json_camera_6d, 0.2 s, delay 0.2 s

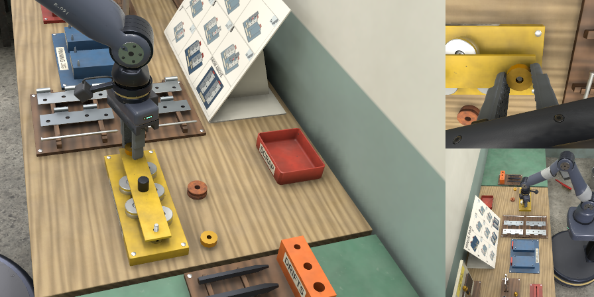R -171 -3 1016, -10 77 63, -58 -56 59, 28. Base. Camera 719, 10 -77 -64
{"arm": {"position": [-0.171, -0.003, 1.016], "rotation": [-0.808, 0.309, -0.501, -0.580, -0.563, 0.588], "gripper": 0.028}, "base": [0.000, 0.000, 0.000]}

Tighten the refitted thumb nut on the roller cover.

{"arm": {"position": [-0.171, -0.004, 1.016], "rotation": [-0.817, 0.299, -0.492, -0.567, -0.568, 0.596], "gripper": 0.042}, "base": [0.000, 0.000, 0.000]}
